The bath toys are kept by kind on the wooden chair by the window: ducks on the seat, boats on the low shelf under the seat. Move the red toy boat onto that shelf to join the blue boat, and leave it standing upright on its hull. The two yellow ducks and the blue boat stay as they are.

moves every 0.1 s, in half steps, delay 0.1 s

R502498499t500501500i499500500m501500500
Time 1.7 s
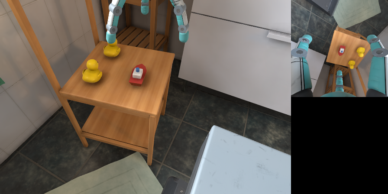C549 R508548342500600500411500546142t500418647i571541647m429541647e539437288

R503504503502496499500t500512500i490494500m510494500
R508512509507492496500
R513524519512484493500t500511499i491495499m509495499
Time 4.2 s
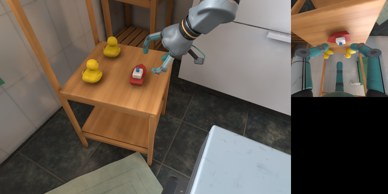C549 R516595375445580526428470438063t500460646i534520647m466520647e555474329

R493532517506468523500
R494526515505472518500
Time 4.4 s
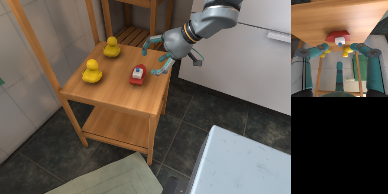C549 R515598377438575521436467431063t500460646i534520647m466520647e557480333

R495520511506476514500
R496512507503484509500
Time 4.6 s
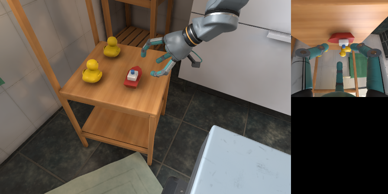C549 R514600378432572517444465425063t500460646i534520647m466520647e559485335

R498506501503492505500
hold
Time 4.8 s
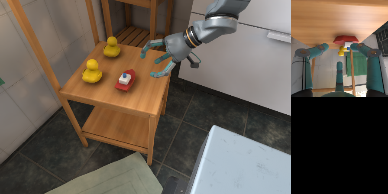C549 R514602379430570514448464422063t500460646i534520647m466520647e559487336

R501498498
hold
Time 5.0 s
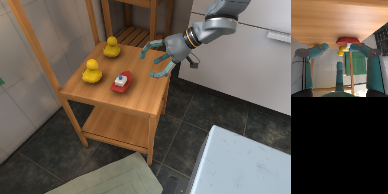C549 R513602379430570514449464422063t500460646i534520647m466520647e559487336

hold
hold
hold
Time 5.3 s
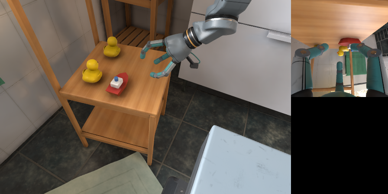C549 R513602379430570514449464422063t500460646i534520647m466520647e559487336

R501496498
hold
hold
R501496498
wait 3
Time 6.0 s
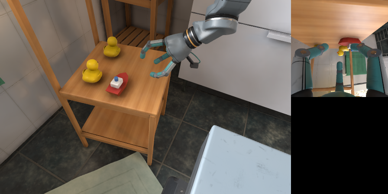C549 R513601378430570514449464422063t500460646i534520647m466520647e559487336

R471498477500508500500
R443498454500516500500
R416498431500522500500
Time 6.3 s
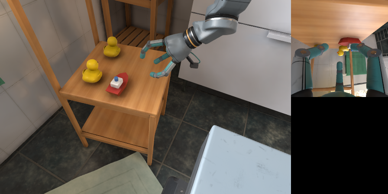C549 R511601377430569515447464423063t500460646i534520647m466520647e556485335

R411498426500526500500
R416500438500522500500
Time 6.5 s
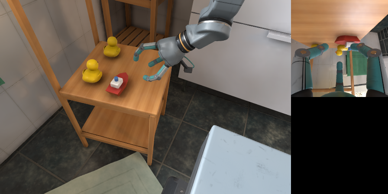C549 R504601372431569520442464427063t500460646i534520647m466520647e549483333

R425502457500516500500
R439508482502510501500
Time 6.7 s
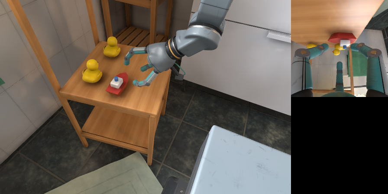C549 R497602366432570524438464431063t500460646i534520647m466520647e543482331

R450516500
R457524510
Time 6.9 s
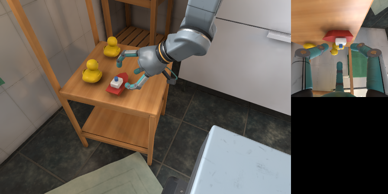C549 R492602365433569526436464432063t500460646i534520647m466520647e539483330

R458528515500500500500
R460530515
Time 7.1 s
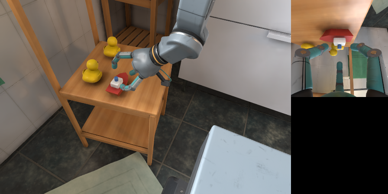C549 R489605366433569527436464432063t500460646i534520647m466520647e536486331

R462528516
R469522512
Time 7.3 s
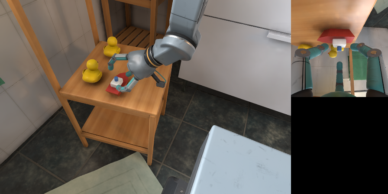C549 R485607368433569527436464432063t500460646i534520647m466520647e533488331

R477514508
R486508504
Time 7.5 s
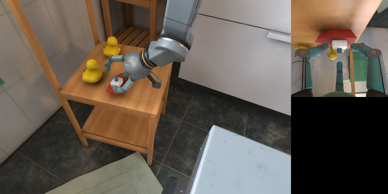C549 R482609369433569526436464432063t500460646i534520647m466520647e532490331

hold
hold
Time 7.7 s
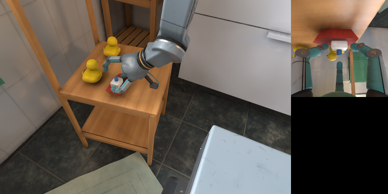C549 R481610369433569527436464432063t500460646i534520647m466520647e531491331

hold
hold
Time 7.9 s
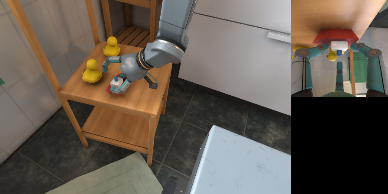C549 R481610369433569527436464432063t500460646i534520647m466520647e531491331

Rt500507501i496498501
hold
Rt500508500i496497501
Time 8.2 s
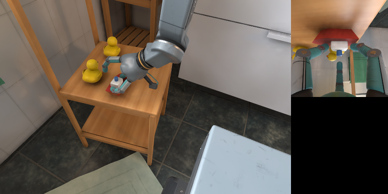C549 R481610369433569527436464432058t500465647i532519647m466520647e531491331

Rt500507499i495497500
Ri495497500
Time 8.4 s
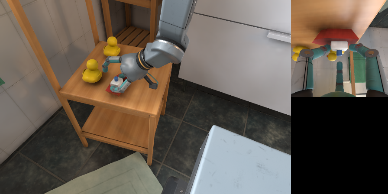C549 R481610369433569527436464432054t500469647i530517648m466520647e531491331

Rt500503500i494497500
Ri495496500
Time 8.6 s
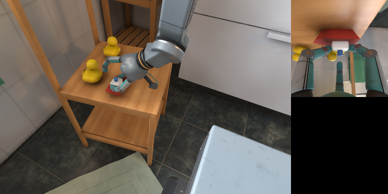C549 R481610369433569527436464432051t500471646i528517648m466520647e531491331

Rt500502500i494496499
Rt500504500i495496499
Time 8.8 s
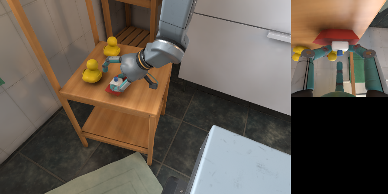C549 R481610369433569527436464432051t500470647i526516648m466520647e531491331

Rt500505500
Rt500506499
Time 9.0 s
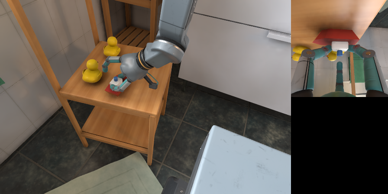C549 R481610369433569527436464432050t500471647i526516648m466520647e531491331

Rt500506498
hold
